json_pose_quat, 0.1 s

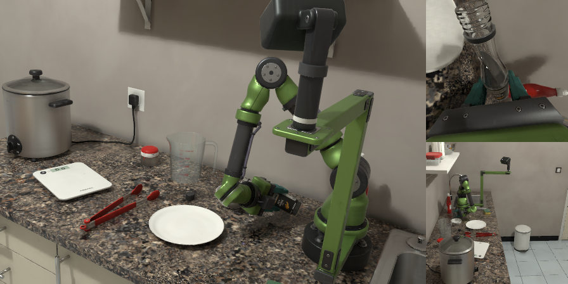R 195 -68 59, -29 -89 -35, -20 -30 93, 47. Camera -173 999 625, 46 -82 -35, -86 -51 8
{"arm": {"position": [0.195, -0.068, 0.059], "rotation": [0.568, 0.803, -0.170, -0.061], "gripper": 0.047}}

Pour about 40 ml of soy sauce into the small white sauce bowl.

{"arm": {"position": [0.195, -0.068, 0.060], "gripper": 0.037}}
